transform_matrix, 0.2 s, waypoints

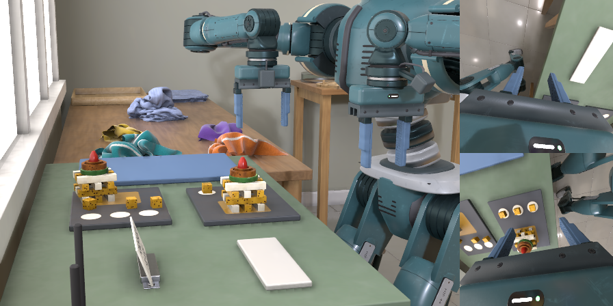R 315 -76 166, 0 1 -100, -97 25 0, 90. L 308 316 157, 0 0 -100, 97 -25 0, 50. Base. Camera 999 1126 382, -44 -87 -20, -89 45 0
right matrix: -0.247 -0.969 -0.002 0.315 -0.969 0.247 0.013 -0.076 -0.012 0.005 -1.000 0.166; gripper: 0.090
left matrix: 0.255 0.967 -0.003 0.308 0.967 -0.255 0.000 0.316 -0.001 -0.003 -1.000 0.157; gripper: 0.050
base: 0.000 0.000 0.000

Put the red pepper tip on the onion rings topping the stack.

right matrix: -0.248 -0.969 -0.008 0.308 -0.969 0.248 0.010 -0.083 -0.008 0.010 -1.000 0.156
left matrix: 0.255 0.967 -0.003 0.309 0.967 -0.255 0.001 0.316 0.000 -0.003 -1.000 0.157
